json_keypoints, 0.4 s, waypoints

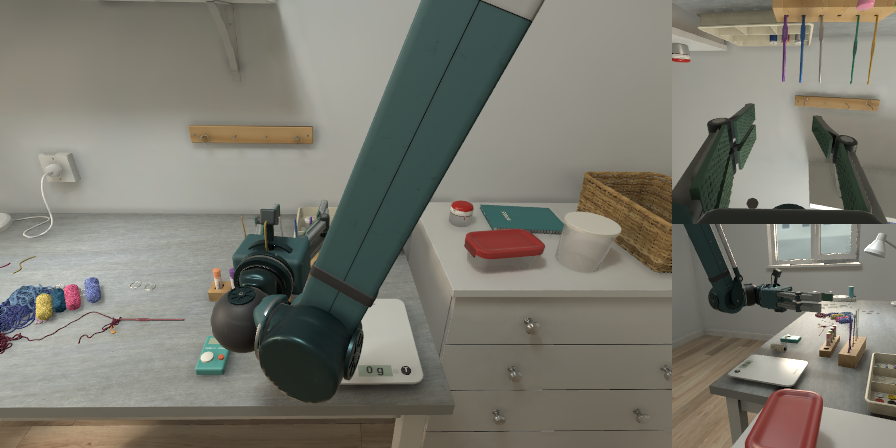R 73 -882 214, -81 -58 -1, 58 -81 0, 88. Camera 500 -370 560, -64 -60 -48, -69 72 1
{"arm": {"points": [170.0, -811.6, 215.3, 40.9, -837.5, 214.6, 104.1, -925.5, 214.3]}}

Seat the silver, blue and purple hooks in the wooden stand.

{"arm": {"points": [180.2, -804.6, 250.4, 31.2, -802.9, 249.8, 134.3, -946.3, 251.0]}}
